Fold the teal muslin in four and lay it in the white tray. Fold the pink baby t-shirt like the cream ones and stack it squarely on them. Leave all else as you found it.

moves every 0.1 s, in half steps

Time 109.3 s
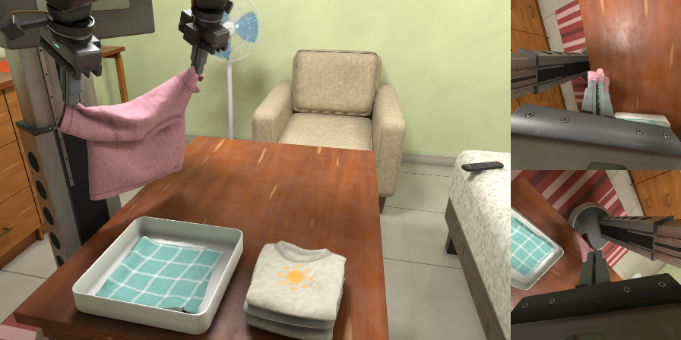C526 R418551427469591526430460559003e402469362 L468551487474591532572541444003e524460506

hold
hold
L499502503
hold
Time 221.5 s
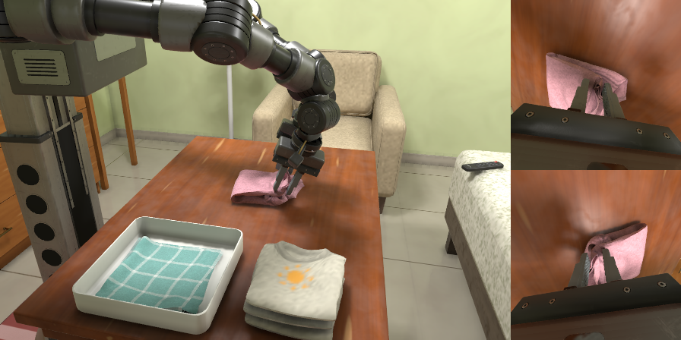C526 R519618462467593517406466507024e489522432 L522619491463593494592536488024e497529527

R507502501500500496500 L508506498500500496500
R511504499498500492500 L511506499498500492500
R514504497499500489500 L514506497498498488500
R517504498498500488500 L517504498499498485500
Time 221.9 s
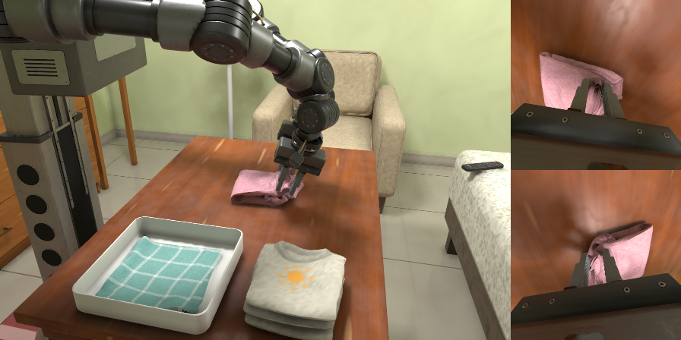C526 R521619462472595516405470507024e489521431 L524620491468595493594531489024e498529529

R517504498499502485500 L519504497499500485500
R519504497498502483500 L521502498497500486500
R520502496498502483500 L520502496496498484500
R521498498496500484500 L521498498498498483500
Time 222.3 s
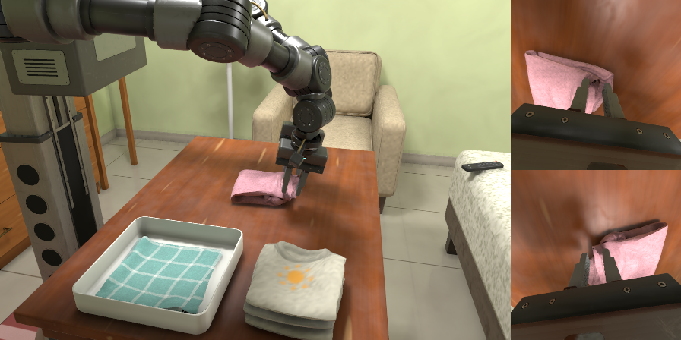C526 R525619461483597515402482509024e488520426 L528620491479597491597520489024e501527535

R519494497497500486500 L521492498499500485500
R516486496498500488500 L516484501498500488500
R510480493500502491500 L511480503497498490500
R503476494499502494500 L506476503
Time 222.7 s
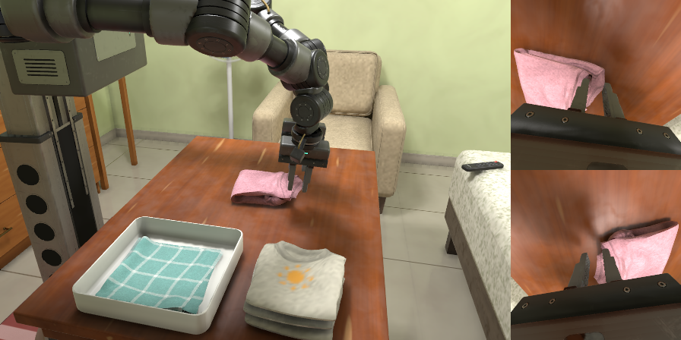C526 R528616460492599513401490510024e488517422 L531617491488599490599511489024e503524541

R499476494500500496500 L504474507498500496500
R498478492 L499476507
R497480490 L498478510501500497500
R496480493500500500500 L499478507
